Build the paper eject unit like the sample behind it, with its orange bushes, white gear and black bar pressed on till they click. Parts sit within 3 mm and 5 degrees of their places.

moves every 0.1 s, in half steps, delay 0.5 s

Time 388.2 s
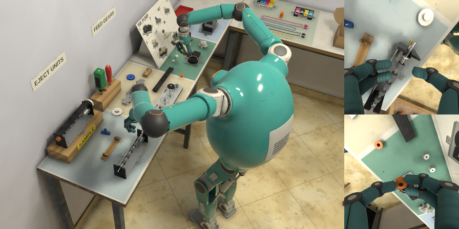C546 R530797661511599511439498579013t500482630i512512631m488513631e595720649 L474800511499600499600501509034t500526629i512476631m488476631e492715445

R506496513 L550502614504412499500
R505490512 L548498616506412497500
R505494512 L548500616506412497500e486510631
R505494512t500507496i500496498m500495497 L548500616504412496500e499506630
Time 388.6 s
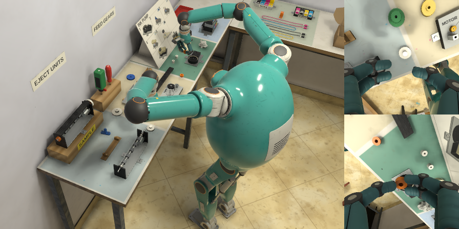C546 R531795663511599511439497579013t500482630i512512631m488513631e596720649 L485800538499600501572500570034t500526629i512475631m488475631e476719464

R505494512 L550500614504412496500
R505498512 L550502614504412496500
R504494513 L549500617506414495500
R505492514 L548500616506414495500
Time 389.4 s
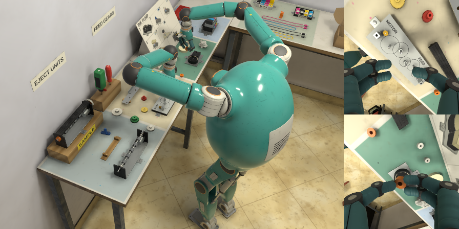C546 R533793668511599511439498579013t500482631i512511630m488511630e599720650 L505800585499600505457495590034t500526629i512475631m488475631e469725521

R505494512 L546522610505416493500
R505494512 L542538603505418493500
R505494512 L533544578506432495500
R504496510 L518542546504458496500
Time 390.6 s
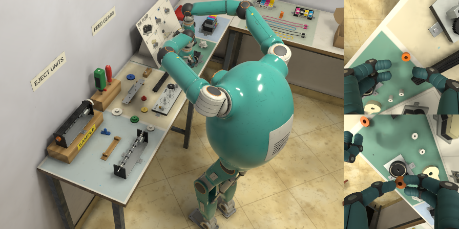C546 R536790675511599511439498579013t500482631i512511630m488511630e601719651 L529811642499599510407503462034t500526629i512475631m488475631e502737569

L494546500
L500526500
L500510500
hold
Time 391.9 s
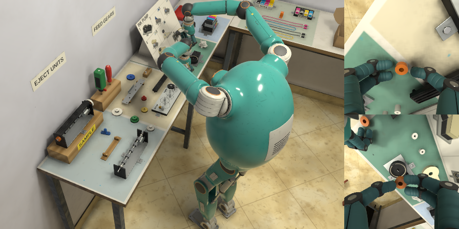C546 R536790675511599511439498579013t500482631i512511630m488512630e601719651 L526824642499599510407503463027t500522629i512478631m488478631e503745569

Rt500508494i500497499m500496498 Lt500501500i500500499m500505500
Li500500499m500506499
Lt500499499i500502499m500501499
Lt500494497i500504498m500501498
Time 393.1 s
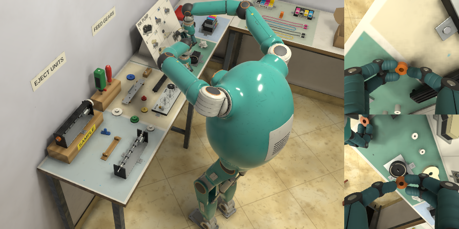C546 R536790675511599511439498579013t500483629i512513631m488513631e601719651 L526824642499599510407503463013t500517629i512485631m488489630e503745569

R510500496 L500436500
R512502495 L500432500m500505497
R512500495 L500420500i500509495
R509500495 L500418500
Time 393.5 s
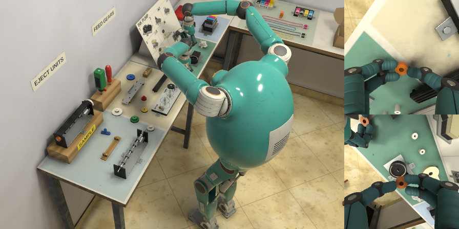C546 R536790675511599511439498579013t500483629i512513631m488513631e601719651 L526824642499599510407503463013t500517629i512485631m488489630e503745569

R506500497 L500446500
L500484500
Lt500492496
hold
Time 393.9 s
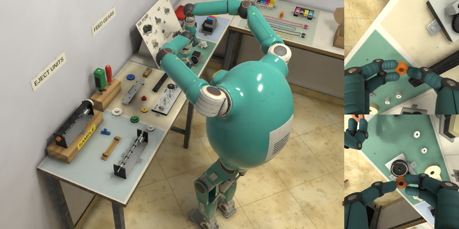C546 R538790675511599511439497579013t500483629i512512631m488513631e603718652 L526811642499599511407503463013t500517629i512485631m488489631e501738568

Li500510494m500506497 E499503
E494519
E486547
L500500500 E477577
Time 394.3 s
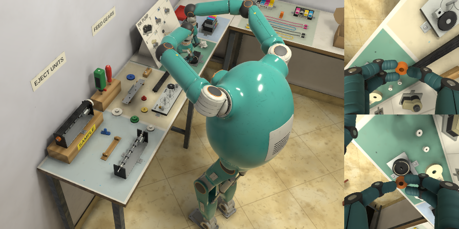C546 R539790674511599511439497579013t500483629i512512631m488513631e605718652 L526800642499599510407503463013t500517629i512485631m488490630e501731567

E472593
E473589
E481563
hold
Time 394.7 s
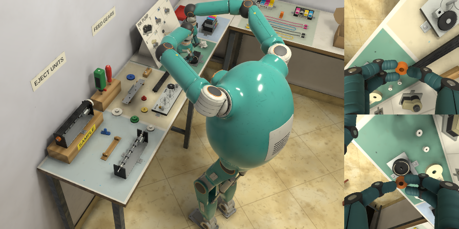C546 R539790674511599511439498579013t500483629i512512631m488513631e605718652 L526800642499599510407503463013t500517629i512485631m488490630e501731567

hold
hold
hold
hold
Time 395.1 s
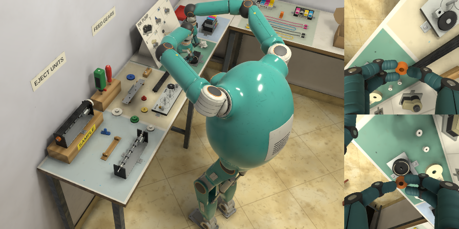C546 R539790674511599511439498579013t500483629i512512631m488513631e605718652 L526800642499599510407503463013t500517629i512485631m488490630e501731567

hold
hold
B500501501
B499505504
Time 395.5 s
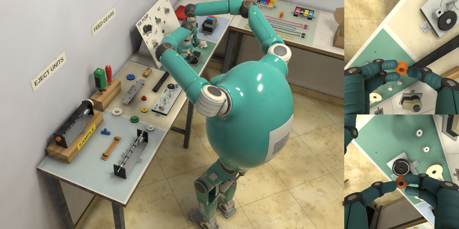C546 R539790674511599511439498579013t500483629i512512631m488513631e605718652 L526800642499599510407503463013t500517629i512485631m488490630e501731567

B498509508
B496513511
B495517515
Rt500506498i500494496m500493496 B495521518
Lt500492497i500511493m500505498 B494525521
B493528523
B493530526
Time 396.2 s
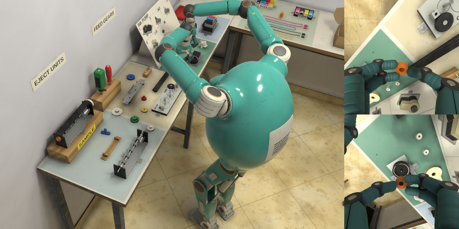C546 R537790672511599511438498579013t500483629i512512631m488513631e602718651 L524800640499599510408503462013t500517629i512485631m488490630e499731565

B492532528
B491534530
Rt500507495i500496498m500496498 B491536531
B491537531
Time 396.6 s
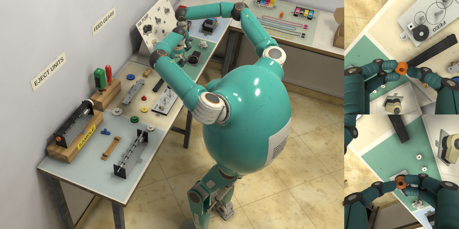C546 R525790661510599512434498575013t500482631i512512631m488512630e591718643 L513800628498599510410503457013t500517629i512485631m488490631e493731552

B490537532
B490537532
B490537532
B491536530
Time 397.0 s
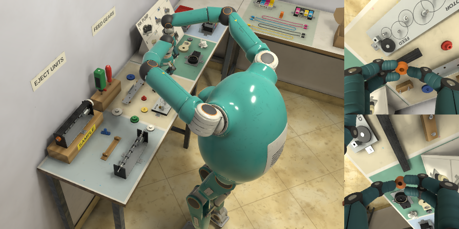C546 R508790645509599513429498570013t500482631i512511630m488511630e574718630 L500800611497599510413503450012t500517630i512486631m488490631e484731531

B492534529
B492532528
B492530526
B493527523
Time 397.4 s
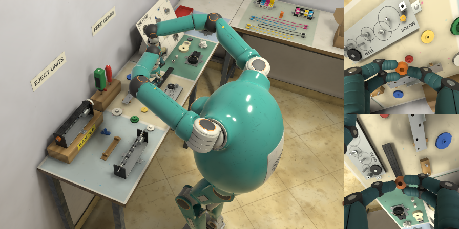C546 R489790621508599513422498563013t500482631i512511630m488512630e555718614 L484800587497599510419503442012t500517630i512486631m488490631e475731505

B494524521
B495520518
B496517515
B497513511
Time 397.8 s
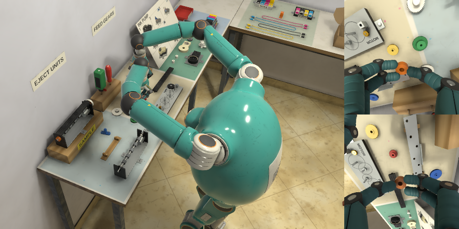C546 R471790595507599514416498555013t500482631i512511630m488512630e540718596 L469800560496599510425503434012t500517630i512486631m488490631e470731481

Rt500508495i500497499 B498509507
B499505504
hold
hold
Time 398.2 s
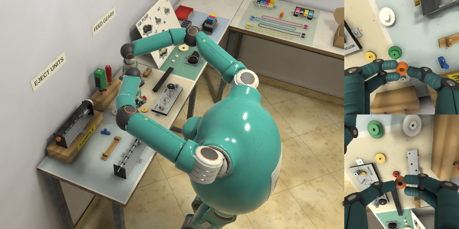C546 R461790577506599515413498549013t500482631i512511630m488512630e530718583 L462800542495599509430503429012t500517630i512486631m488490631e468731464

hold
hold
hold
R508504489488498503500 L498486477511486495500
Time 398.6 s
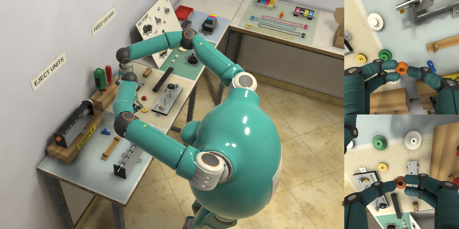C546 R458790570505599515412498547013t500482630i512512630m488512630e526718578 L459800536495599509431503427012t500517630i512486631m488490631e467731457

R517510481475498508500 L493472454523468487500
R524512473464496513500 L491462431532454478500
R527516465458496514500 L490460416535448472500
R531518463454496516500i500495497 L489470405537446466500
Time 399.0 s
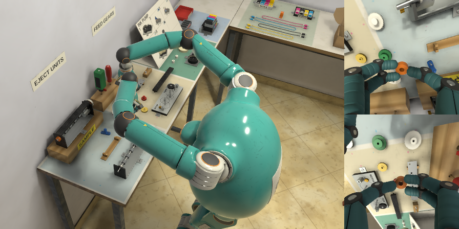C546 R458790570505599515412498547013t500482630i512512631m488512630e526718578 L459800536495599509431503427012t500517630i512486631m488490631e467731457

R531518463452494516500t500508495i500494497m500494497 L488484401534446461500
R532516465454494516500t500509494m500493497e558534541 L488494401533450457500e509494344
R530516465456496515500t500510494i500493497e554534534 L488498403531454454500e526476356
R529518464455496517500e553542532 L488500401529454450500e535502363
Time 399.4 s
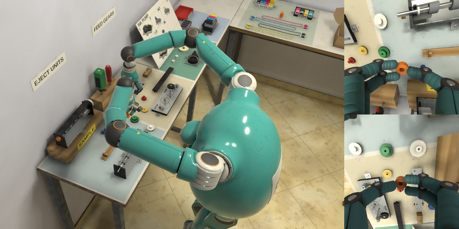C546 R461792566499600498411500545013t500482630i512512631m488512630e532720585 L458795527500597523449520416012t500517630i512486631m488490631e460729440

R531522463453496518500i500493496 L487506400527456447500
R531522463453496518500 L487504400527460442500
R531518463455496517500 L487502400527464440500
R530522461455498517500 L489512401525470437500
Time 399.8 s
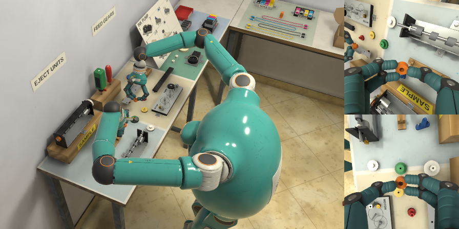C546 R466795558490594469409504542013t500482630i512512631m488512630e545727595 L456790509510588547489548413012t500517630i512486631m488490631e456730404

R530522461453498518500t500507496i500495497m500494497e545586505 L490522402524472435500
R529524459454498520500i500494497e546604498 L490540411525476432500
R529524459454498520500e545616487 L490556420523480429500
R524530457456498519500e538626473 L494570434521486430500i500511492m500504498
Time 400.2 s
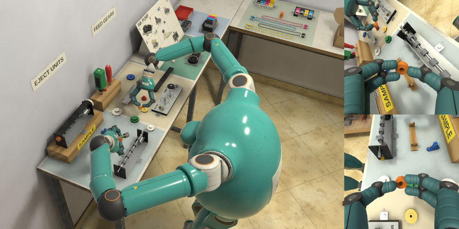C546 R474799548478573435407505537013t500483630i512512631m488513631e557738601 L454790485521566572545560433012t500517630i512486631m488490631e466734375

R517530461458498518500i500495497e532624460 L498572450519490435500
R509530464472500511500e517596461 L504562480512496456500
R499526471489500505500e506558471 L509544509504498480500
R495512485e497526484 L507520514
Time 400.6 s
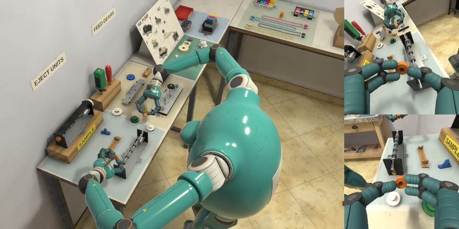C546 R480802539471544415406503533013t500483630i512512631m488513631e567756602 L452794464529539588581538456012t500517630i512486631m488490631e477744359

R498508496499500498500
hold
hold
hold
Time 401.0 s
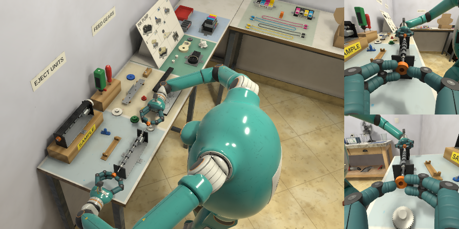C546 R483808530469514406405501532013t500483630i512512631m488512631e573781595 L451808454533513593594502466013t500517630i512485630m488490631e479759359

R496498495500504500500 L502502508496502502500
R491496491501510502500e511510495 L503504516493502504500
R493496490e509514491 L503502516
R495498489e501514493 L504500513
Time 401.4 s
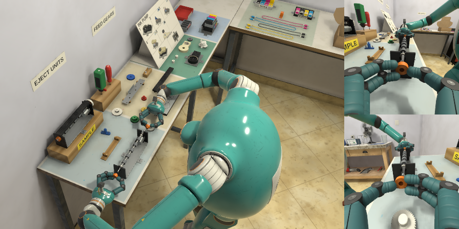C546 R483810528468513406405501532013t500483630i512512631m488512631e573784593 L452811455533512594594500467013t500517630i512485630m488490631e479761360

R492502484e495512494 L508502516
R491504478 L511500522
R490500476500500500500 L510498524
R490502476 L508500521
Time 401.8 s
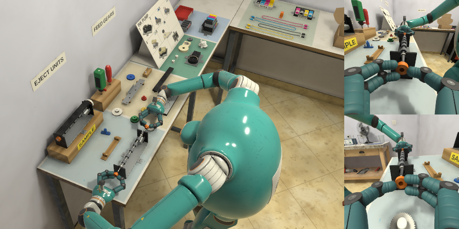C546 R482809527464513407407500536013t500483630i512512631m488512631e574785592 L453811457534515593594501466013t500517630i512485630m488490631e478761361

R490500476 L506500513
R491500478
R494500487
Ri500494497
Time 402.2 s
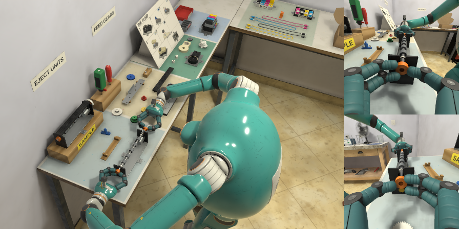C546 R480810523464513407407500536013t500483630i512512631m488513631e573788591 L454811461533516593594501466012t500517630i512485630m488490631e477761362

Rt500508496i500493497m500493496
Ri500492496m500492496
Rt500511494i500490495m500490494 Lt500490495i500513493m500505497
R497500488t500518489i500485491m500485491 L505500511t500483490i500517489m500511494
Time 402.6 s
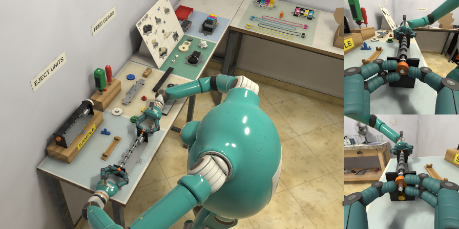C546 R478810519464513408407500536013t500483629i512513631m488513631e571789589 L455811463533516593594501466012t500517630i512486629m488491630e477762363

R493500481t500521486i500482488m500482488 L509500518t500480487i500520487m500514491
R490498476i500481488 L511500523t500480488i500521487m500513492
R488498475 L513498527t500480487i500519491m500514490
R488498475 L511498528i500519492m500514491
L511498528
hold
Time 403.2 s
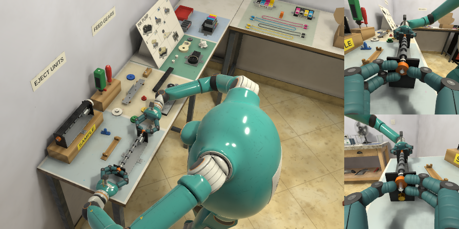C546 R478810519464513408407500536013t500483629i512513631m488513631e570789589 L455811463533516593594501466012t500517629i512486629m488491630e477762363

hold
R487498469t500522487i500480487m500480487 L514498533t500479488i500521492m500515491
R485498465t500523487i500479487 L516498537i500521491
R485498465 L517498539t500479488
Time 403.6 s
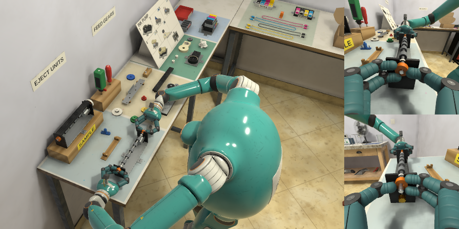C546 R478810518464514408407500536014t500483627i512513631m488513631e570789589 L456812464532516593594501467010t500516627i512485628m488493628e477762363

hold
hold
R485498465
R484498463
L515498540
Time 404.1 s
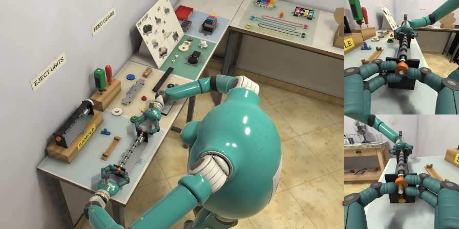C546 R478810518464514408407500537014t500482626i512513630m488513630e570789589 L456812464532516593595501468010t500515626i512484627m488493628e477762363

hold
hold
L515498540
R484498463 L516498541
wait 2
R490498474 L510498529
R495498485 L506498517
R498498496 L500498504
R503498505 L496496495
R501498506 L496496495
Rt500522485i500478485m500479485 Lt500478484i500525486m500508496
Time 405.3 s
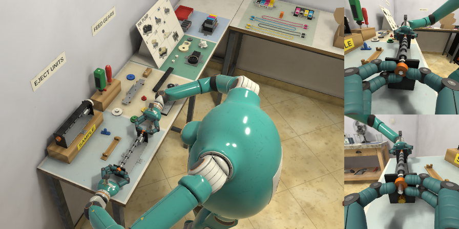C546 R477810517464514408407500537014t500482625i512513629m488512630e570789589 L456812464532515594595501468009t500515625i512484626m488495628e477762363

Li500527486m500506498
Lt500478483i500527485
hold
R498500505 L496498500i500527484m500505496
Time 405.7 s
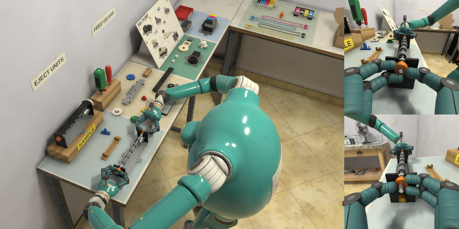C546 R478810518464513407407500536013t500484628i512514632m488513632e571790589 L456812463533515593594501467006t500514628i512484630m488499625e477762362

R499500507 L495498498
L495498498
hold
hold
L500500500500500500500
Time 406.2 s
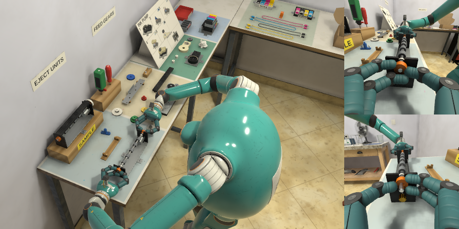C546 R478810518464513407407500536013t500484628i512514632m488514632e571790589 L456812463533515593594501467002t500513629i512483631m488505624e477762362

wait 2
L498500501
L500500500500500500500
hold
Lt500477482i500530482m500507496
hold
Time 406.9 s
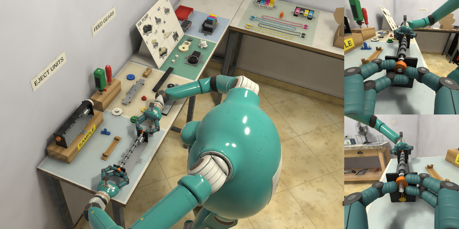C546 R478810518465513407407500536013t500484628i512514632m488513632e571790589 L456812463532515594595501467002t500513629i512483632m488505624e478762362

Lt500483488i500522488m500505497
Lt500495497i500507497m500501499
Lt500501500i500499500m500498500
Lt500502500i500498500m500497500
Lt500503499i500497500m500496500
Lt500504499i500496499m500494500
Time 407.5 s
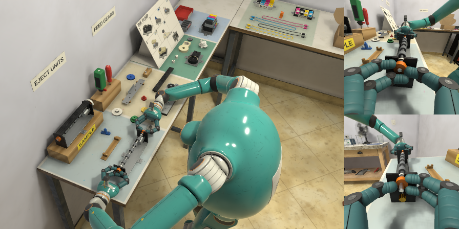C546 R478810518465513407407500536013t500484628i512514632m488513632e571790589 L456812463531515594595501468001t500512629i512483632m488506624e478762362

Lt500511500i500489498m500481503
Lt500508500i500491499m500478505
Lt500504500i500497499m500474505
Li500504500m500486503
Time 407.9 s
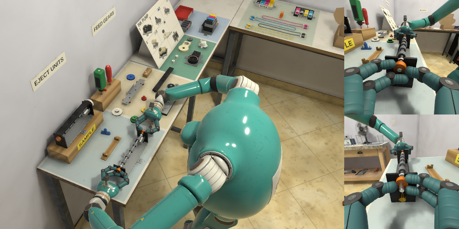C546 R478810518465513407407500536013t500484628i512514632m488513632e571790589 L456812462532515594595501468004t500514630i512482632m488504625e478762362

Li500506500m500496502
Lt500499500m500502501
hold
Lm500502500
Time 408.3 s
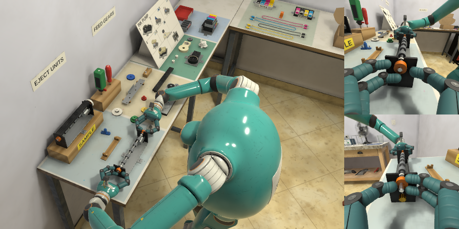C546 R478810518465513407407500536013t500484628i512514632m488513632e571790589 L456812463532515594595501467026t500523629i512473631m488488627e478762362

hold
hold
Li500501500
L495494498498506501500m500501500
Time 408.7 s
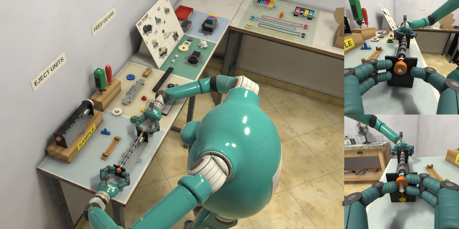C546 R478810518465513407407500536013t500484628i512514632m488513632e571790589 L456812463532515594595501467031t500524629i512477631m488476630e478762362

L489490496498510501500t500495498i500505498m500505498
L492492497500508500500t500498499i500502499m500502499
Lt500494498i500506498m500505498
Lt500500501i500501500m500500501
Lt500496499i500504499m500504499
Lt500502502i500497502m500498502
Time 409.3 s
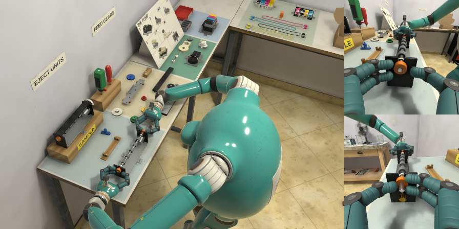C546 R478810518465513407407500536013t500484628i512514632m488513632e571790589 L455811462534516593594501466027t500523629i512479631m488478630e477761362

Li500497501m500498501
Li500497501
hold
hold
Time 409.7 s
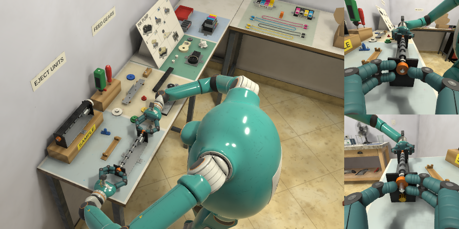C546 R478810518465513407407500536013t500484628i512514632m488513632e571790589 L454810462537516592593501463019t500519628i512483629m488482629e476761363

L499500503
hold
hold
hold
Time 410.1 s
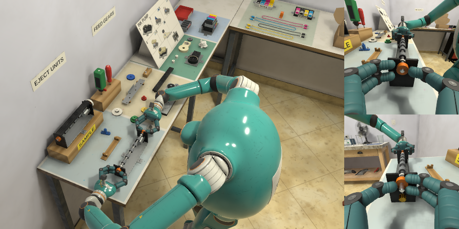C546 R478810518465513407407500536013t500484628i512514632m488513632e571790589 L454810462537515592593501463022t500520630i512481630m488481630e476761363

L503502501t500494500i500505500m500505500
hold
Lt500499499i500505500m500505500
Lt500501499i500505500m500505500
Li500505500m500505500
Li500505500m500500501
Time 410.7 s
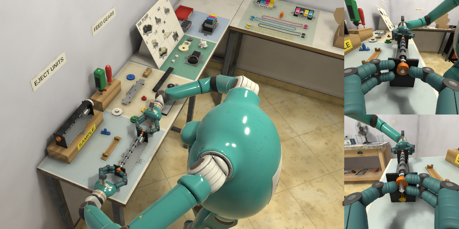C546 R478810518465513407407500536013t500484628i512514632m488513632e571790589 L454810462537515592593501463023t500520630i512481630m488481630e476761364

Li500500499m500501500
Lt500495498i500502498m500503498
Lt500493497i500504497m500505497
Li500504498
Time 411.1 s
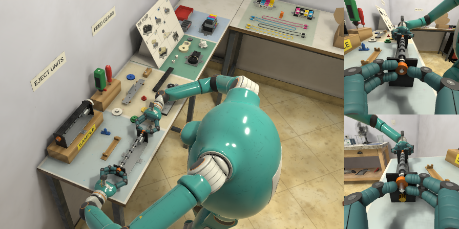C546 R478810518465513407407500536013t500484628i512514632m488513632e571790589 L455811462537515592593501463015t500518629i512487630m488486631e476761363

L502500504t500492496i500506497m500506496
L504500509t500487493i500510495m500511494
L507500519t500483490i500514492m500514491
L510500526t500481488i500516490m500516490
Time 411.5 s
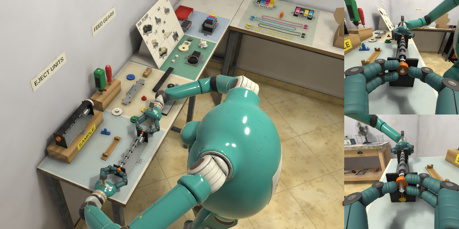C546 R478810518465513407407500536013t500484628i512514632m488513632e571790589 L455811462537515592593501463014t500518629i512488630m488487631e476761364

L513500531t500479486i500517489m500518489
L513500531
Lt500479487
hold
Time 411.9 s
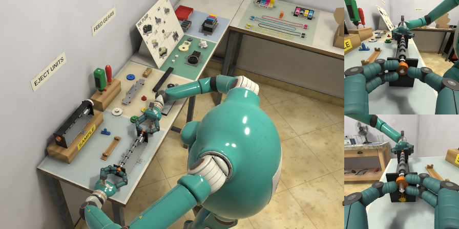C546 R478810518465513407407500536013t500484628i512514632m488513632e571790589 L455811462537516592593501463013t500518629i512488630m488487631e476761363

hold
L510500520
L505500511
L501500502
L497500495
L497500495
hold
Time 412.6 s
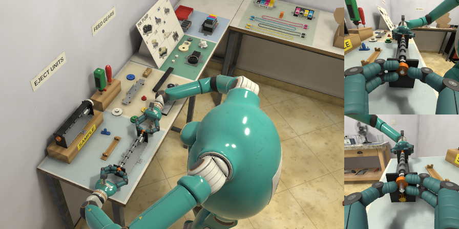C546 R478810518464513407407500536013t500484628i512514632m488513632e571790589 L455811463536516592593501463013t500518628i512488629m488487630e476761364

hold
Rt500512493i500488493m500488493 L497500499t500489494i500510495m500510495
R498500505t500501500i500499500m500499500 L498500501t500501500i500501500m500501500
Rt500498500i500502500m500502500 Lt500502500i500499500m500499500
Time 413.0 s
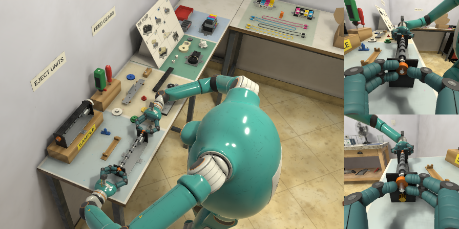C546 R478810518465513407407500536013t500484628i512514632m488513632e571790589 L455811462537515592593501462013t500517629i512488630m488487631e476761364

R499500507t500497500i500503500m500503500 L499500498t500503500i500497500m500497500
R507500519t500496500i500505500m500505500 L497500495t500504500i500495500m500495500
R513494531503500496500t500492500i500509499m500509499 L495500489t500507500i500491500m500491500
R516470537516500479500t500486501i500515499m500515499 L494500483t500505500i500492500m500492499
R514444533532502460500i500513499m500514499 L492500479
R509428522540504454500t500493501m500509499 L492496479
